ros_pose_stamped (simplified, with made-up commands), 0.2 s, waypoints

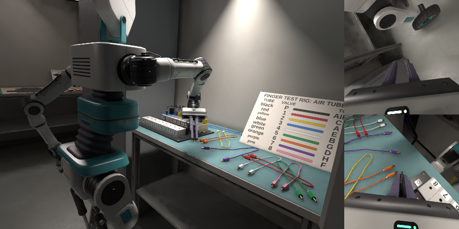R 432 -185 867, -45 -47 -76, -72 69 -1, 12. L 64 372 513, 49 -19 -85, -77 36 -52, 30. Base. Camera -382 -810 1207, 70 68 -21, 71 -71 5
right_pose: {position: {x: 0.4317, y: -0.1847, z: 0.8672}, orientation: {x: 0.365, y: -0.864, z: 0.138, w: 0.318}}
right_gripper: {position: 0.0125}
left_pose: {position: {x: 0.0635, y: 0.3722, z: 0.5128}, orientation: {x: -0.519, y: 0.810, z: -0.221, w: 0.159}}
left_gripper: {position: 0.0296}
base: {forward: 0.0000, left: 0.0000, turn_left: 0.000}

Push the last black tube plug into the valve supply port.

right_pose: {position: {x: 0.4317, y: -0.1705, z: 0.9072}, orientation: {x: 0.374, y: -0.885, z: 0.118, w: 0.250}}
right_gripper: {position: 0.0001}
left_pose: {position: {x: 0.0630, y: 0.3724, z: 0.5127}, orientation: {x: -0.519, y: 0.810, z: -0.223, w: 0.158}}
base: {forward: -0.0005, left: 0.0000, turn_left: 0.000}
